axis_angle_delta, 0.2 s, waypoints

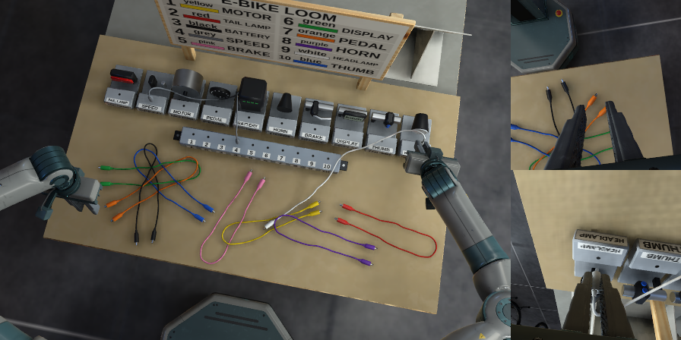R 805 -442 907, 60 0 -80, 0 100 0, 12. L 448 398 1032, -18 -1 -98, 0 100 -1, 29. Base. Camera 340 -67 2308, 22 5 -98, 19 -98 -1

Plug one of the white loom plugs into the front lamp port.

right position: 0.1 0.0 -1.8; rotation: -0.34 -0.83 -0.44 0.2; gripper: 0.0
left position: 0.0 0.0 0.0; rotation: -0.98 -0.20 0.02 0.1
base: 0.0 0.0 0.0
